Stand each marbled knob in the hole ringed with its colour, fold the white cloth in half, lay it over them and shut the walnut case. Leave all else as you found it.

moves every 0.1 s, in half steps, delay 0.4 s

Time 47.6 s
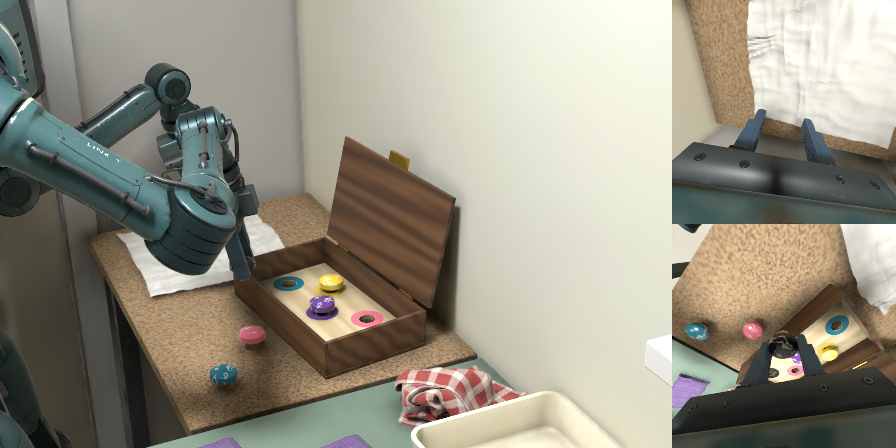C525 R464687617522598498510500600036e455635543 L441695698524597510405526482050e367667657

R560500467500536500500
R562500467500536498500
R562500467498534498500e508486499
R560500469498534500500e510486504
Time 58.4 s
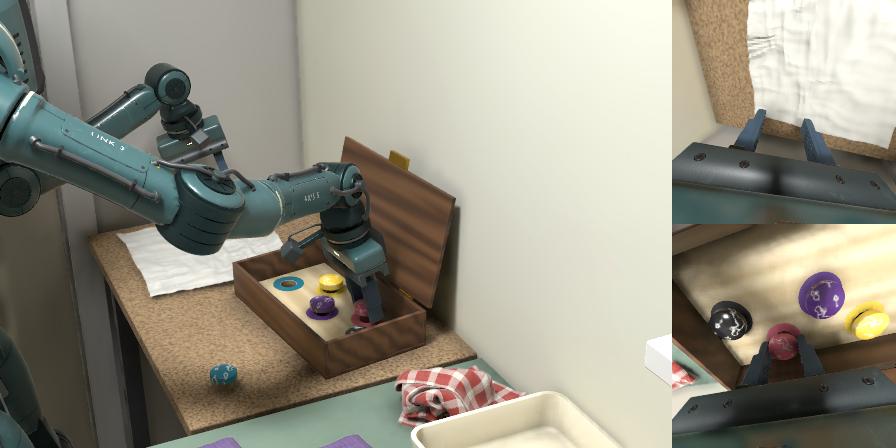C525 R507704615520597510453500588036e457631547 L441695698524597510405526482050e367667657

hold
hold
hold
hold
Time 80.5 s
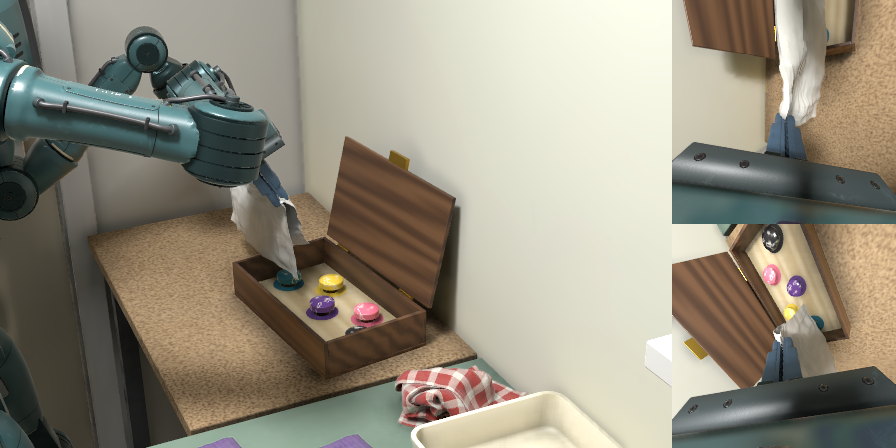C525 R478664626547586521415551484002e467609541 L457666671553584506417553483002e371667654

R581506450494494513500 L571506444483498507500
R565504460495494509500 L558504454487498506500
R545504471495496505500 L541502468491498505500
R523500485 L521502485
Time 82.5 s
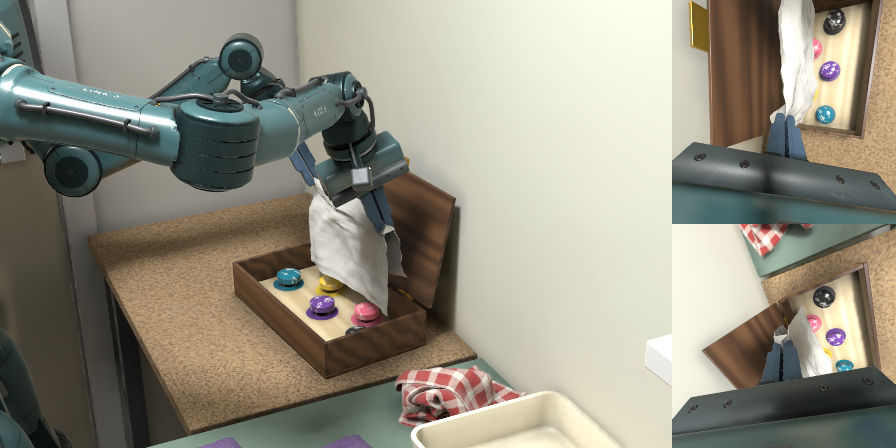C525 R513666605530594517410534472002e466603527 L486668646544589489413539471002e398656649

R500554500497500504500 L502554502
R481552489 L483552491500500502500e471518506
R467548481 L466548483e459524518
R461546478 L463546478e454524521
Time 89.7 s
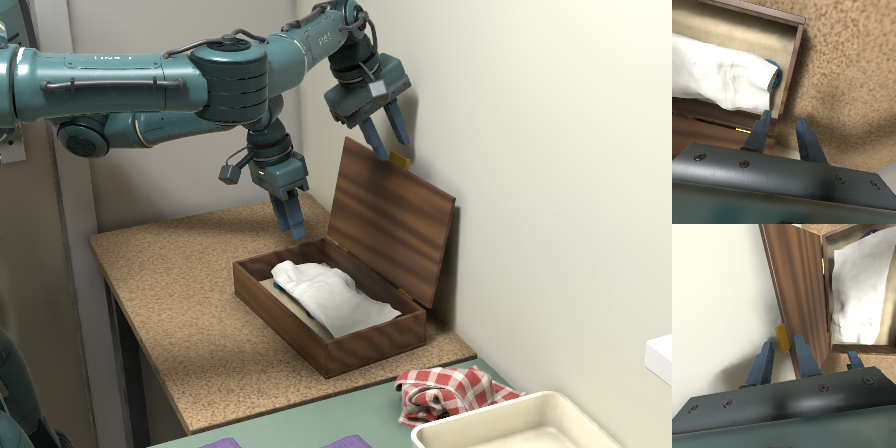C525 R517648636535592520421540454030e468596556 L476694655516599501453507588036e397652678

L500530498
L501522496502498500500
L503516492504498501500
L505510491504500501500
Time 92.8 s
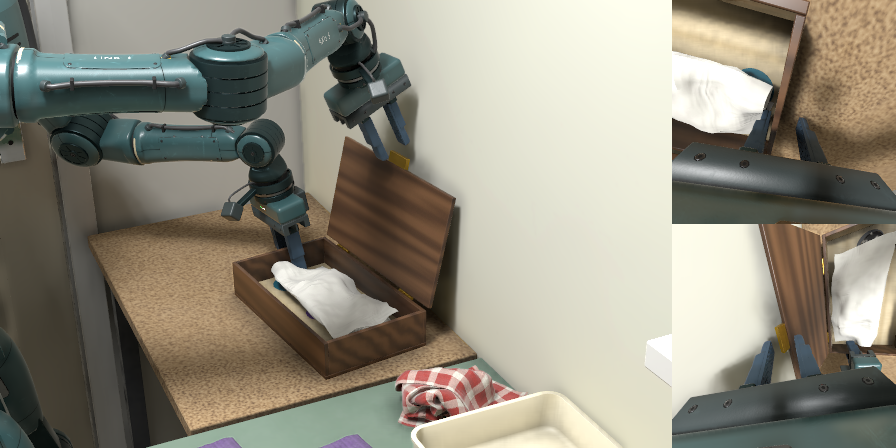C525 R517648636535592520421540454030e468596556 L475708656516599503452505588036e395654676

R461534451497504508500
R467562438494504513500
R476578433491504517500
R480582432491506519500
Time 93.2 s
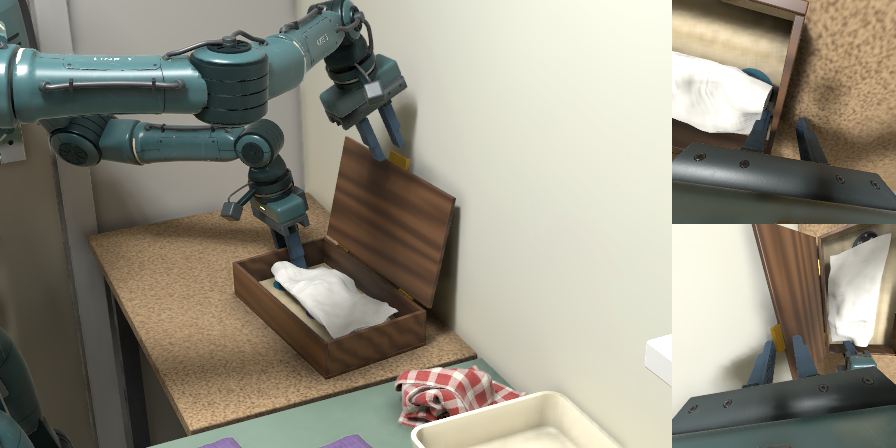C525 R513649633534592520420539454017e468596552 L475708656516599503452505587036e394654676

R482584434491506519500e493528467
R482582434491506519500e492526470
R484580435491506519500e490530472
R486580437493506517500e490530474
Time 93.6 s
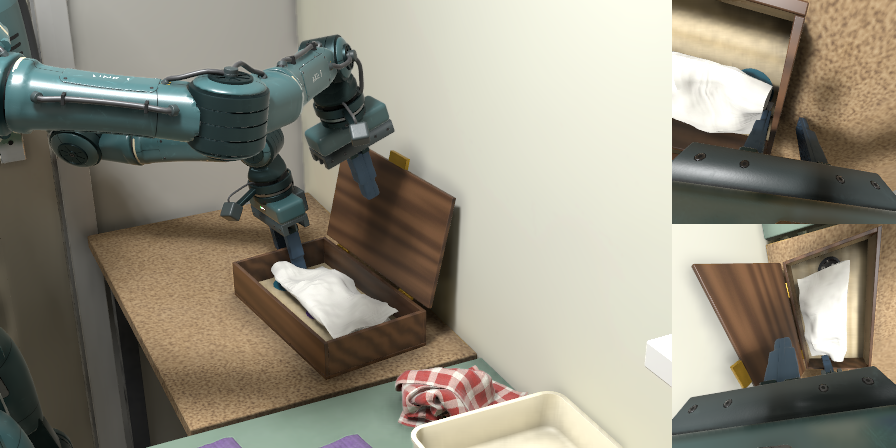C525 R508665619524596513415527456000e468604542 L475708656516599503452505587036e394654676

R487572451494504513500e490530484 L498504502
R491562466495504509500 L498502502
R495552481497502506500 L498500502
R497544491 L498498500
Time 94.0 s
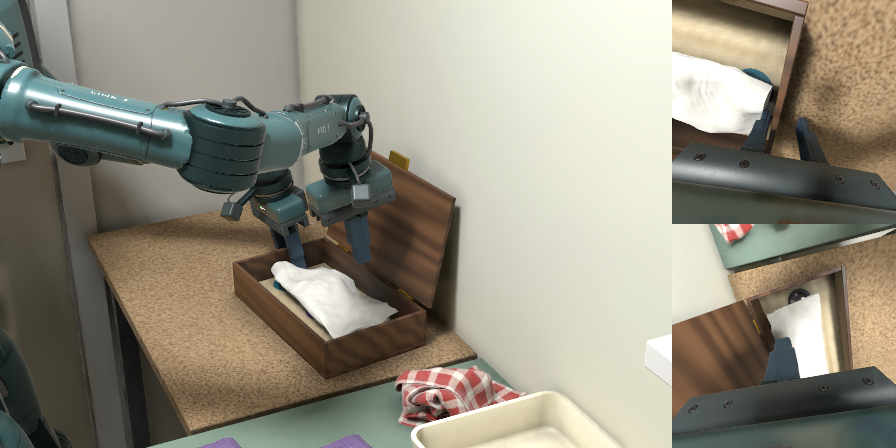C525 R504680606512599507410514458000e466608537 L475708656516599503452505587036e394654676

R498538498 L500498500
R500534498
R502520498
hold
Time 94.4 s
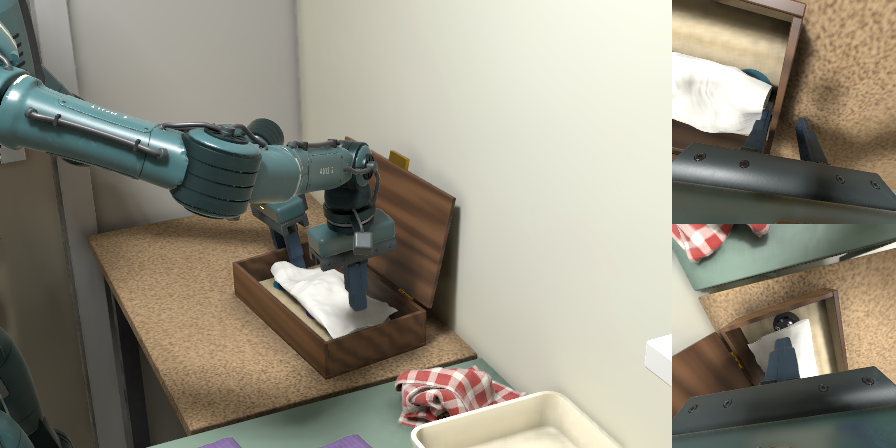C525 R503695599506600504409507460000e464616535 L475708656515599504452504587036e394654676

R500500502
hold
hold
hold
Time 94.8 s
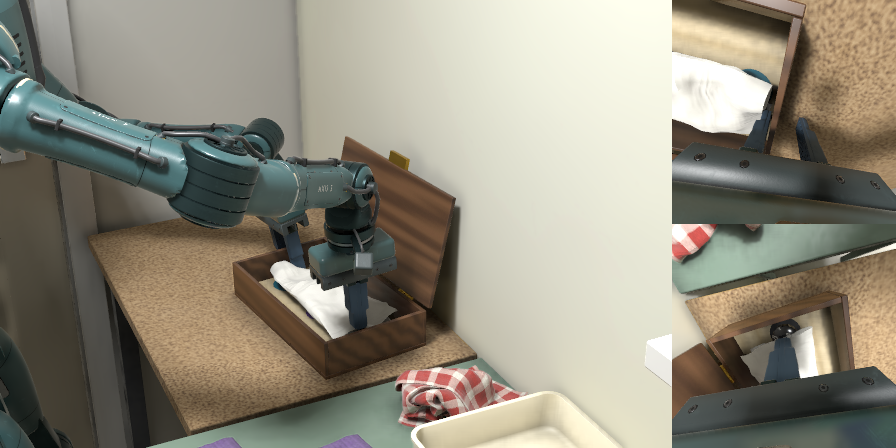C525 R503700599506600504409507460000e463618536 L475708656515599504452504588036e394654676

R500502500
R500504500
R500504498
R503504496
R505504493
R506504489
R506504489
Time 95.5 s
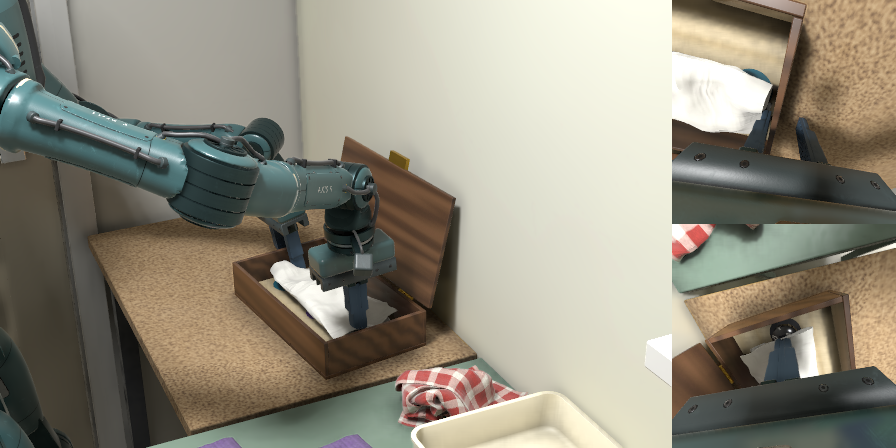C525 R503700599506600504409507460000e463618537 L475708656515599504452504588036e395654676

R503506492
hold
hold
hold
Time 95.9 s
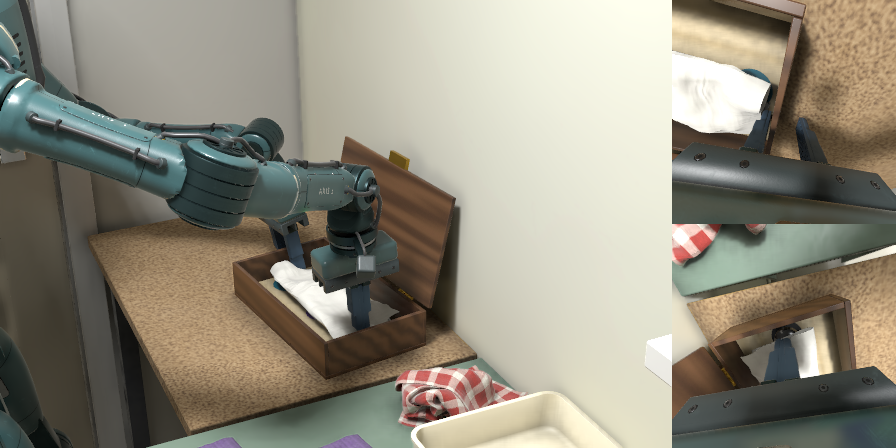C525 R504700597506600504409507459000e463618536 L475708656515599504452504588036e395654676

L501500496502500500500
L503500494504500503500
L503502494
L502504498
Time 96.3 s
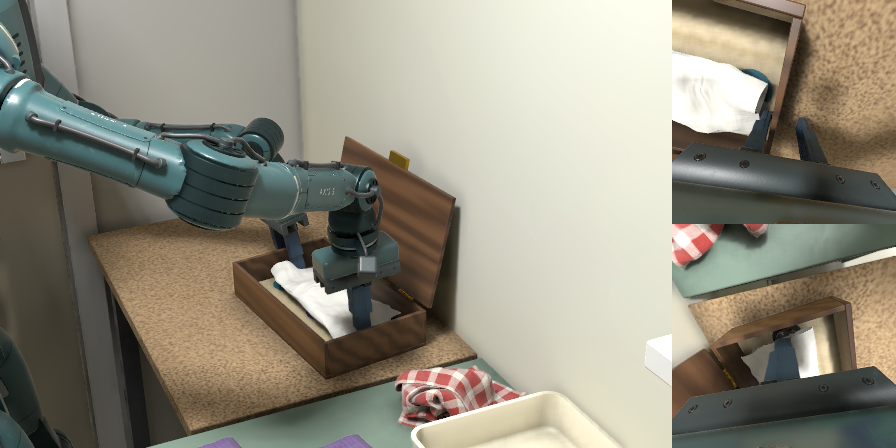C525 R504700597506600504409507459000e463618536 L475708656515599504452504588036e395654676

R498504498 L500504500
hold
hold
hold
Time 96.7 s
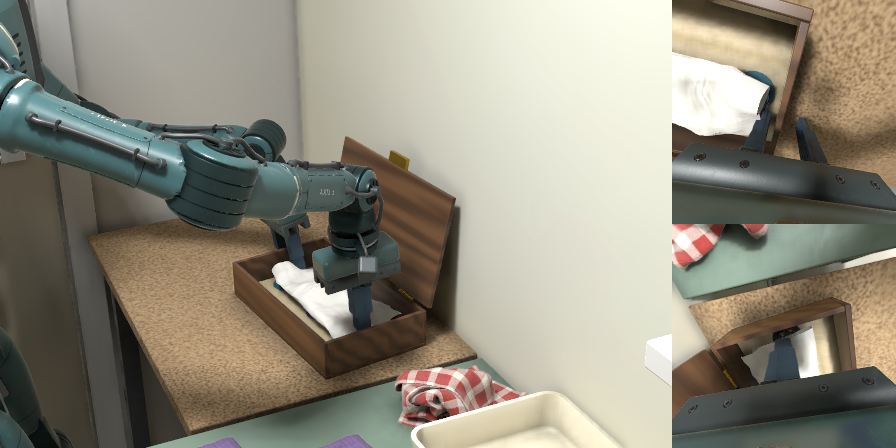C525 R504700597506600504409507460000e463618536 L475708655514599506452502588036e396654675

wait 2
L503504505
L507504507
L511504510
L513502510
L513502510
L513502508
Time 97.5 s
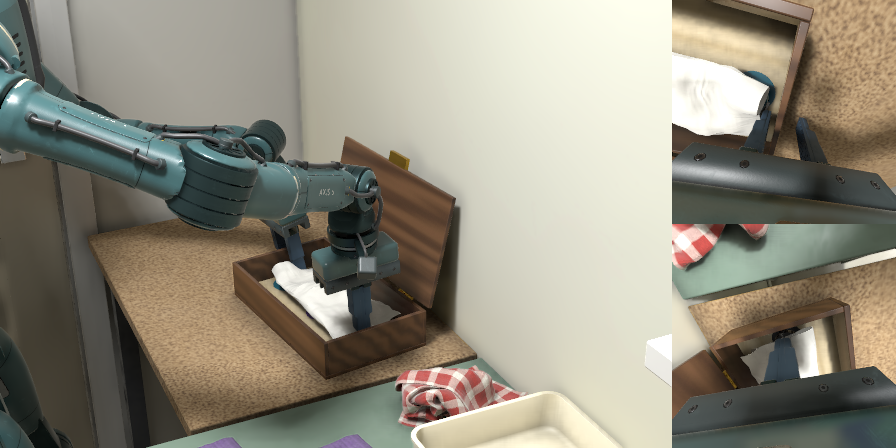C525 R504700597506600504409507459000e463618535 L475708655514599505452503588036e396654675

L509502505
hold
hold
hold
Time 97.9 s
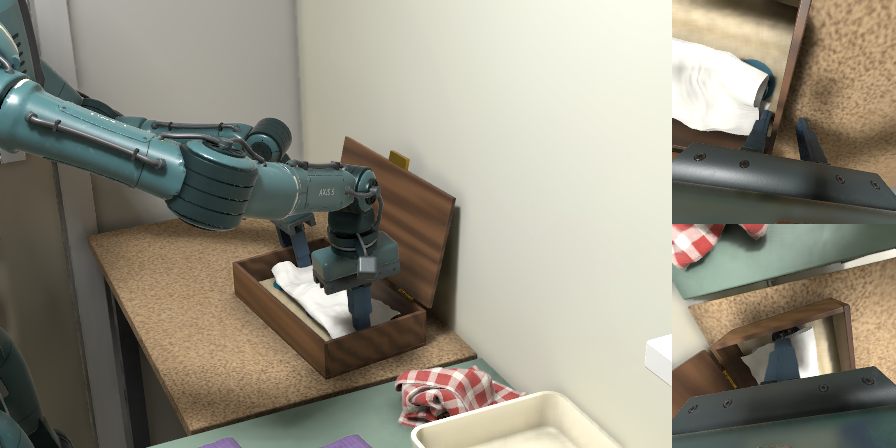C525 R504700597506600504409507459000e463618535 L478708657514599505452502588036e398653675

L504504503
L509502505
L515502508
L517502509
L515502508
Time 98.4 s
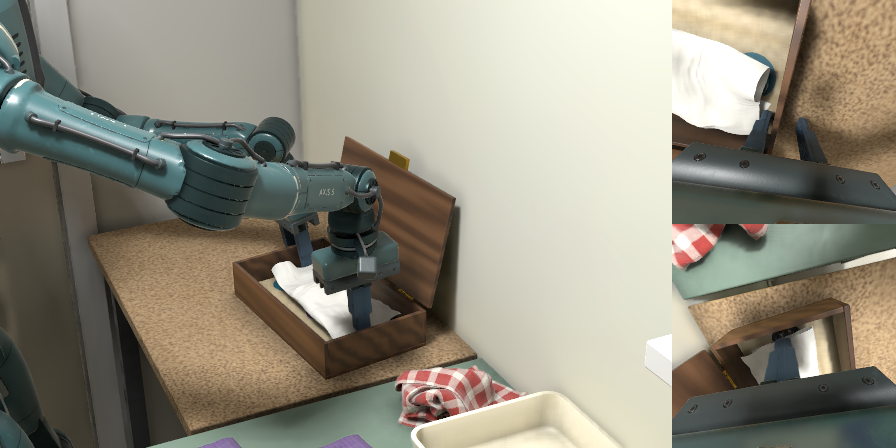C525 R504700597506600504409507459000e463618535 L479708658514599505452502588036e398652675

L515502508
L511502506
hold
hold
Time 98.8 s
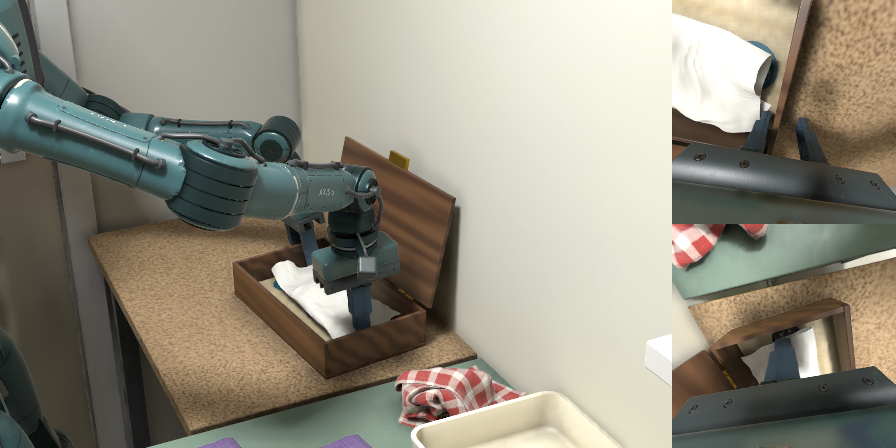C525 R504700597506600504409507459000e463618535 L481708659514599505452502588036e401650674

hold
R500478500 L500490500
R502450502500500500530 L496472499
R506428515503500496500 L492450497
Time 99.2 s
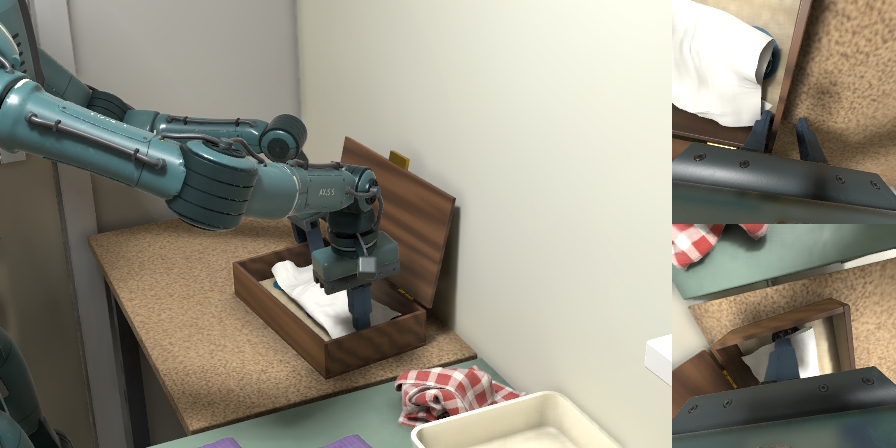C525 R504700597506600504409507459000e463618535 L483708660514599505452502588036e402650674

R507418531503498492500 L489436494
R512414551506496489500 L488432498
R516418567506494485500e514462528 L487438506
R519420574507494483500e513460536 L484456526500496502500
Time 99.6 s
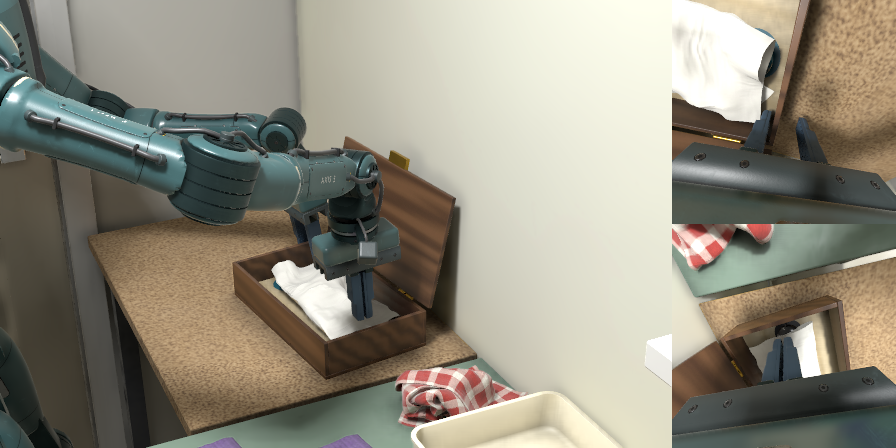C525 R504693597507600504409508460006e464616534 L483704660514599505452502588036e402650675

R519420576509494481500 L480474548499492504500
R519420576509494481500 L480490564497488506500
R519420576509494481500 L483498570497486508500
R523422572509496483500 L489502559499488508500
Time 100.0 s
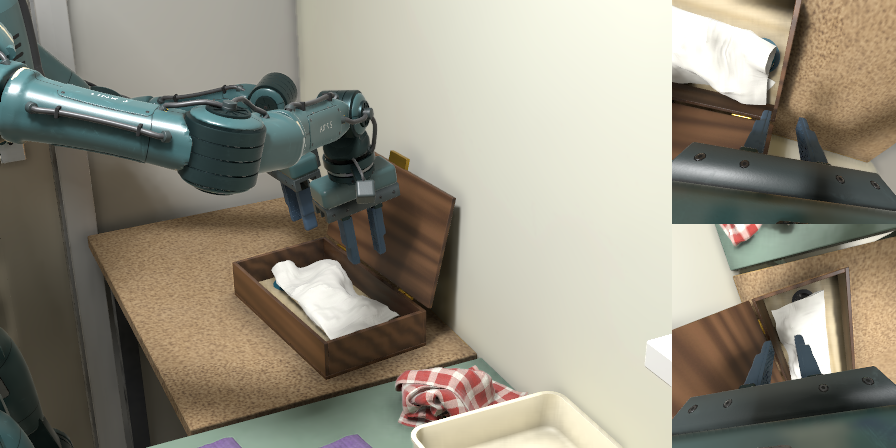C525 R507674610516598509412519457030e466608536 L480690661514599505452502588036e401649678

R528430569508496485500 L494504540499492504500
R534458554506496489500 L497504518500496502500
R535486536
R524498518
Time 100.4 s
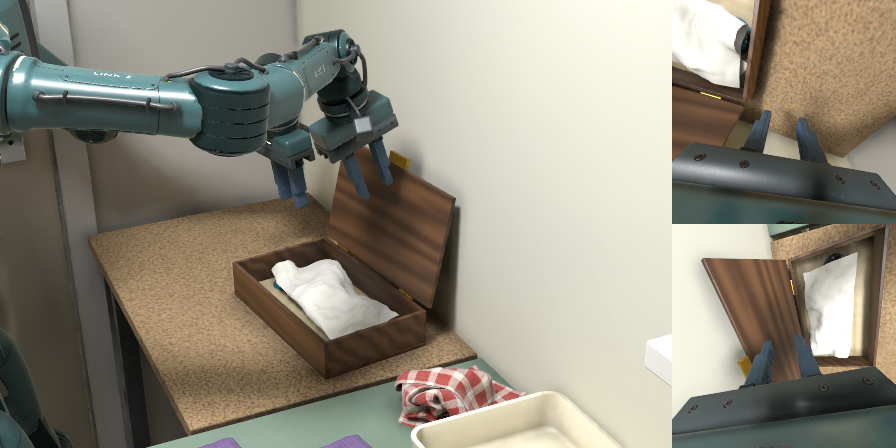C525 R511656626529594517417534455030e468601545 L476688674509599505444501583036e398648684

R509500505500500498500
hold
L500500500
R500504500
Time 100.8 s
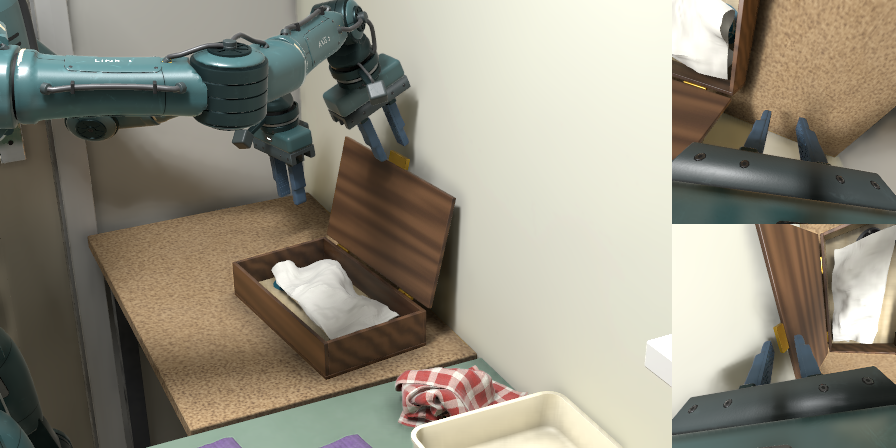C525 R518648637534592520420540455030e467597557 L475689678508600505441501581036e398647686

R502518502
R503532505500498500488
R500530502
R492520497500500498486e501504492
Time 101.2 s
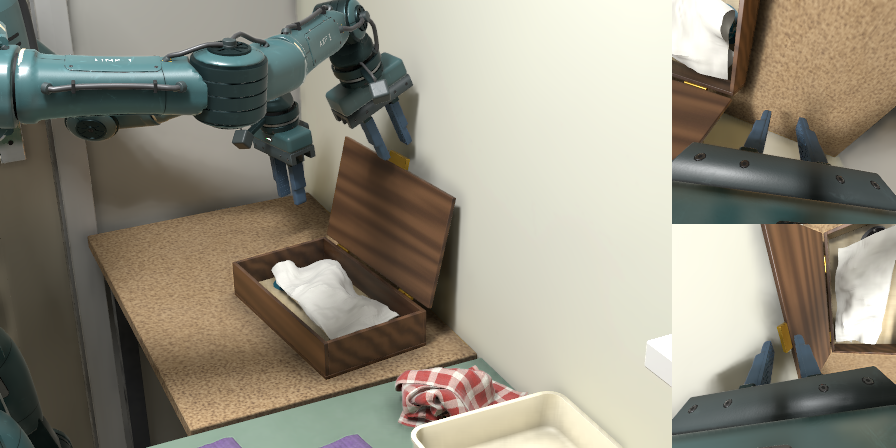C525 R518648637535591520421541455030e467597557 L475689678508600505441501581036e398647686

R478506486503500494500e505498466
R459500477503500494500e506498448
R440500466503500492500e505498432
R428504458506500489503e502502423
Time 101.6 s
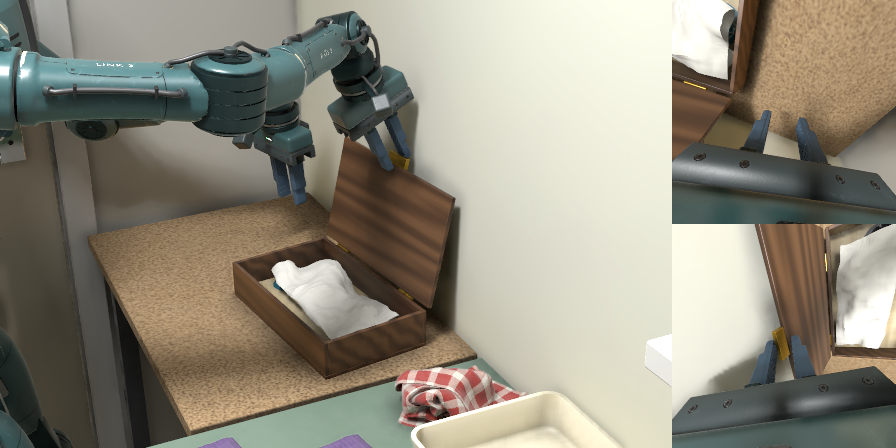C525 R518653638536591521421541454017e467600558 L475689678508600505441501581036e398647686

R422510455508500489500e498508425
R422516455508500489509e494512436
R424528458506500487500
R427538460506500487512
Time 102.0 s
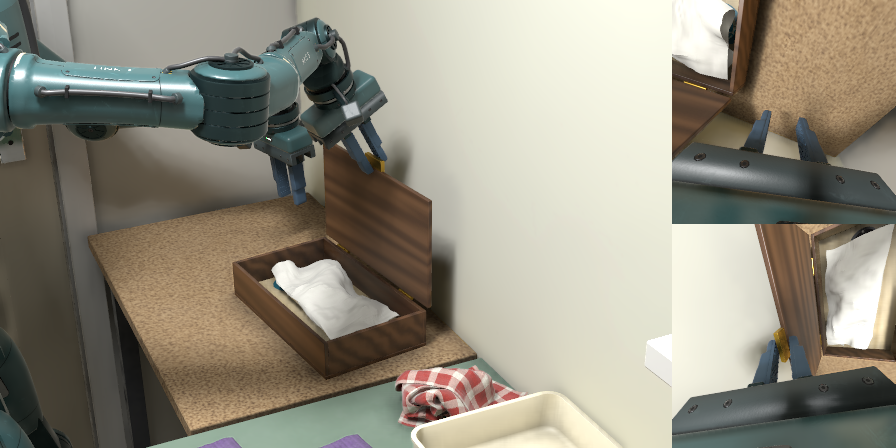C525 R508653632541588524424548456016e468599548 L475689678508600505441501581036e398647686

R435552465506500489500
R444560469508500489510
R453570474508500487500
R459576477506500487500
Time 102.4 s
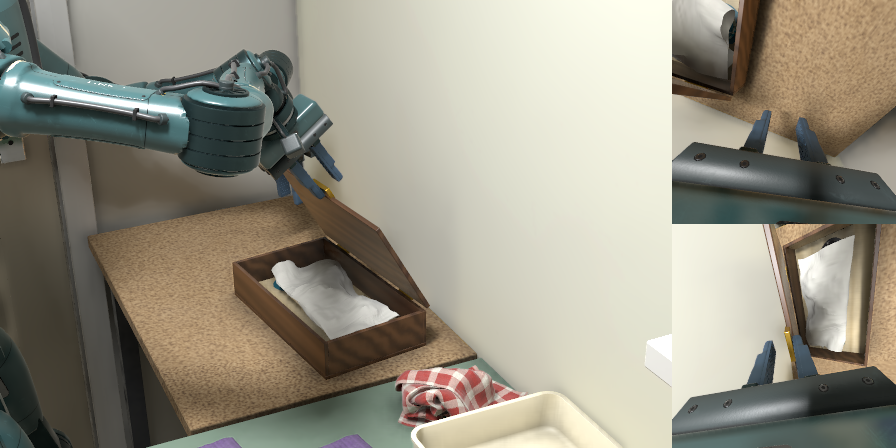C525 R491658622550582529429558459030e467602533 L475688678508600505441501581036e398647686

R468580483506500487500
R478580488506500489500e478552497
R487568492505500491500e482540501
R492552497505500493500
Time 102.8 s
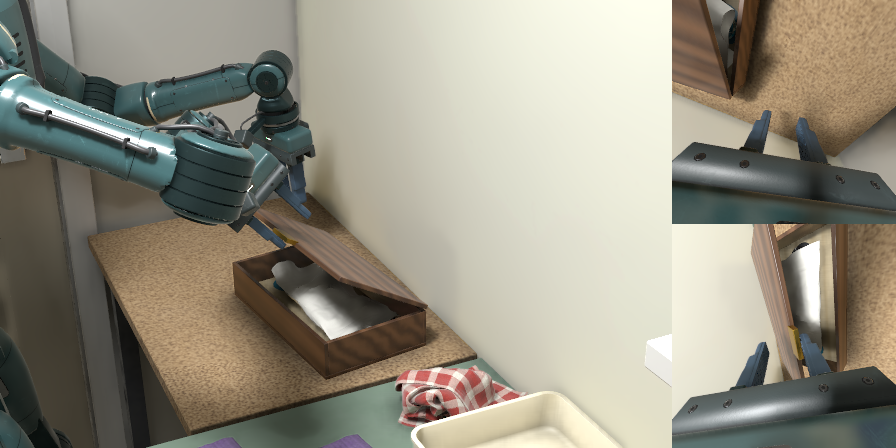C525 R479674615558574533436567463044e462616525 L475689678508600505441501581036e398647686

R496530497
R500514500
R502506500
R502504500500500498500
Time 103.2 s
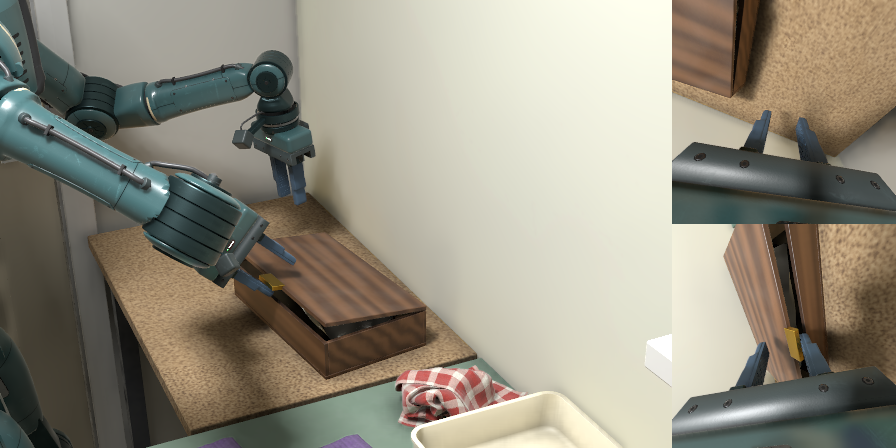C525 R475688613563569536441573466044e459624525 L475688678508600505441501581036e398647686

R500504500
R500504500
R500504500
R500504500
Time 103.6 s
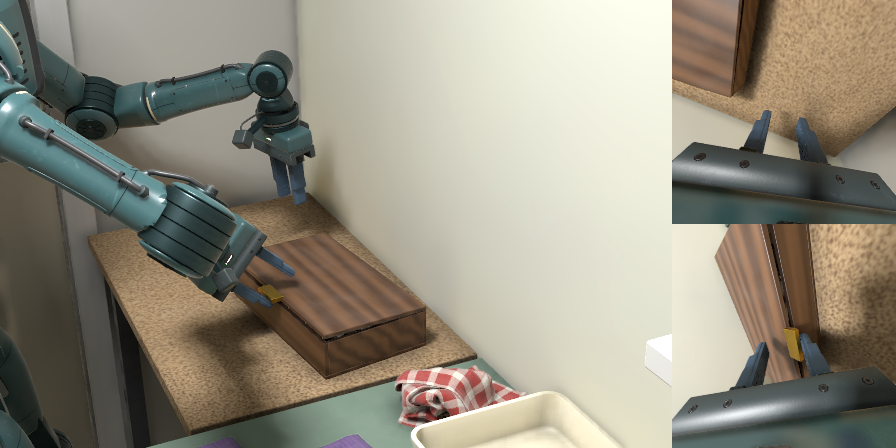C525 R475692613564567537442574466045e457627525 L475689678508600505441501581036e398647686

R500506500
R502506500
R502506500500500498500
R500504500
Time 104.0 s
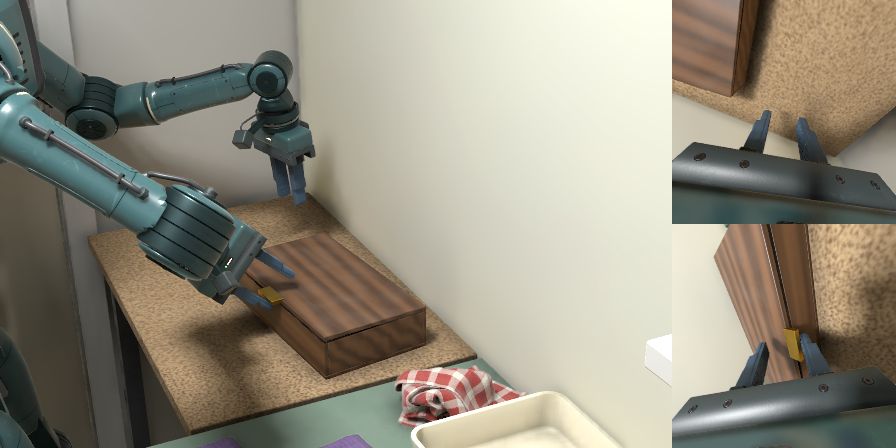C525 R475693613564567537442574466044e457627525 L475689678508600505441501581036e398647686

R498504500
hold
hold
hold
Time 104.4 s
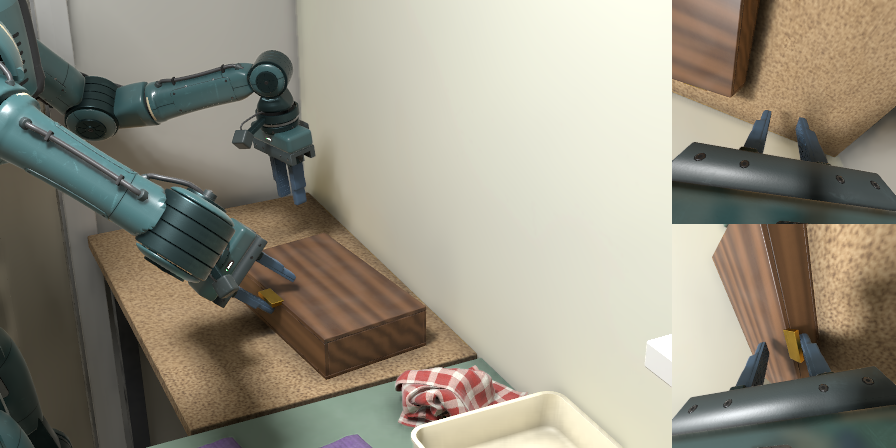C525 R475694613565567537442575467044e456628525 L475689678508600505441501581036e398647686

R481500491
R463496480500500500526
R457482475
R461464478e501488480
R470438483
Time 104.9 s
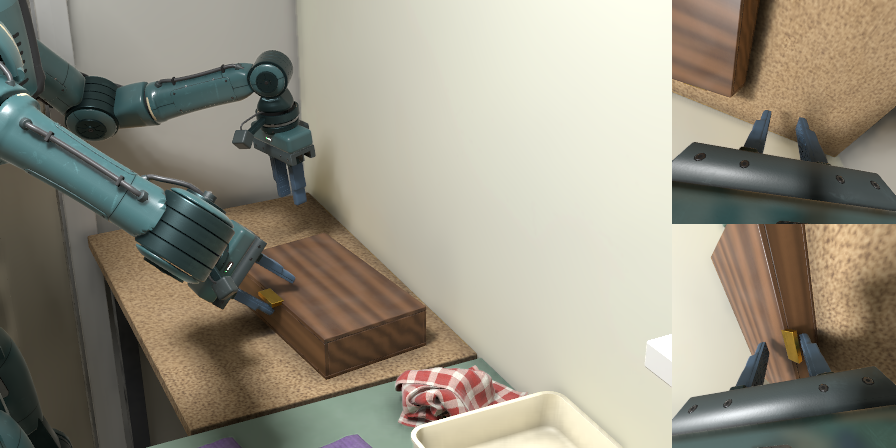C525 R475694612565566537443575467044e456629524 L475689678508600505441501581036e398647686

R481420489500500500500
R489428494
R495448495
R496474497
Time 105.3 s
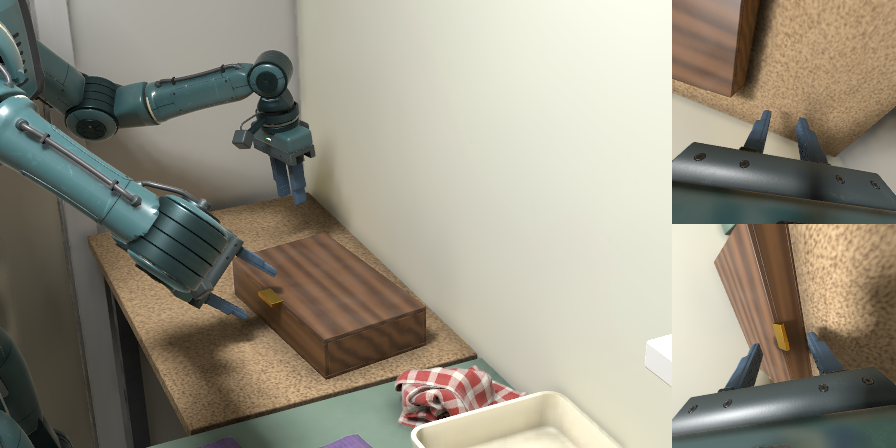C525 R466688607565567537442575466070e456627520 L475689678508600505441501581036e398647686

R500492500
hold
hold
hold
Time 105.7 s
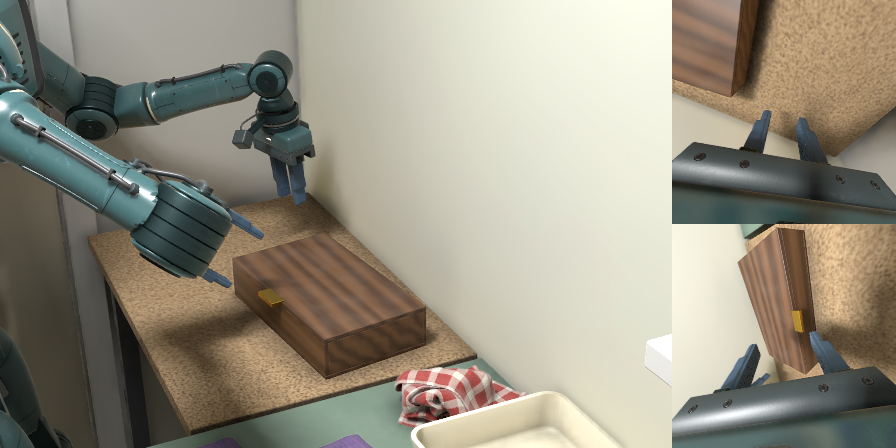C525 R463674606565567537443575466070e457622518 L475689678508600505441501581036e398647686

hold
hold
hold
hold
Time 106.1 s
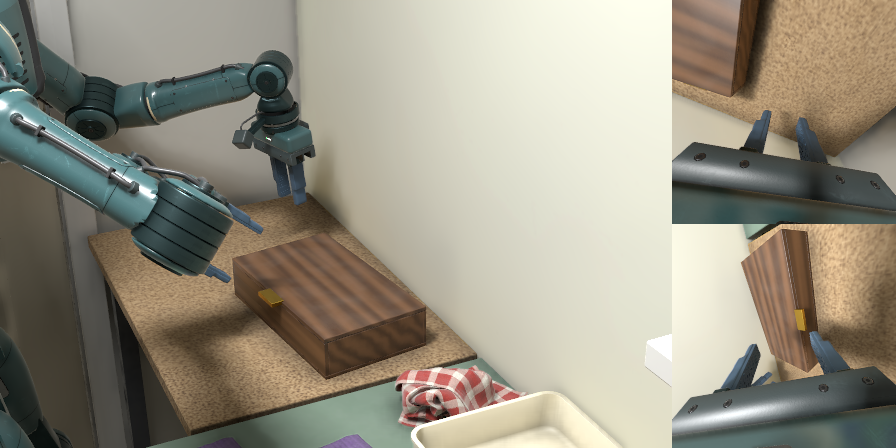C525 R463674606565566537443575466070e457622518 L475689678508600505441501581036e398647686

hold
hold
hold
hold
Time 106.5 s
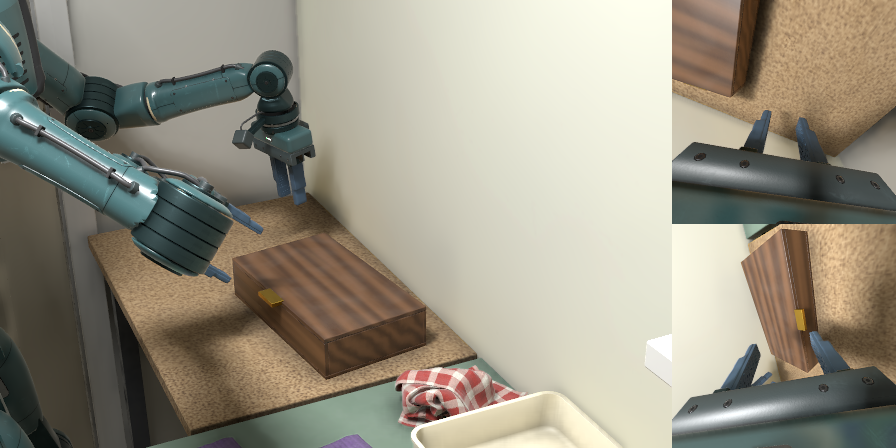C525 R463674606565566537443575467070e457623518 L475689678508600505441501581036e398647686

done
